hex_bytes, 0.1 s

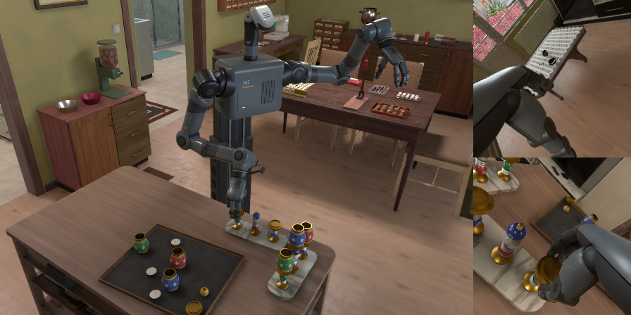R 23 923 1206, 1 100 -1, -30 -1 -95, 45, tips 15 16 123, 26 77 125, 6 78 124, -13 42 57. L 654 465 1536, 0 100 0, -49 0 87, 96, tips 17 13 122, 29 -106 123, 6 -107 125, -18 -107 121. Camera 1020, 1 49 87, 100 -2 0

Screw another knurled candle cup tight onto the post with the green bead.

8068037F67FE7FD881AE5800800800800800800800800800800800800800800800800800800000800800800800800800800800800800800800
